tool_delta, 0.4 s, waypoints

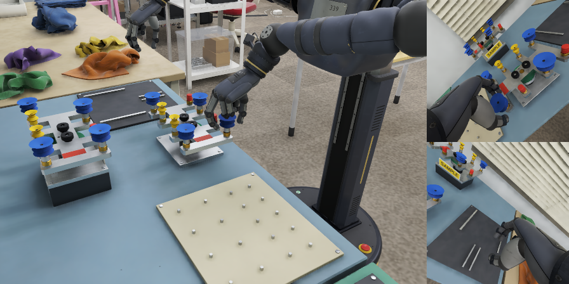R -213 365 1188, 1 100 0, -87 0 -49, 37, tips 15 21 124, 24 72 125, 6 73 125, -10 40 66, -21 39 59. L 39 436 818, 0 100 0, 94 0 34, 50, tips 15 -14 125, 24 -78 125, 6 -79 126, -10 -41 58, -22 -40 52. Base. Camera 547, 0 52 85, 100 -1 0

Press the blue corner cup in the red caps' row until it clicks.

R500500500500500500501t500500500i500500500m500500501r500500500l499500500 L501509472500500500505t500502500i500497500m500497500r500501506l501501505
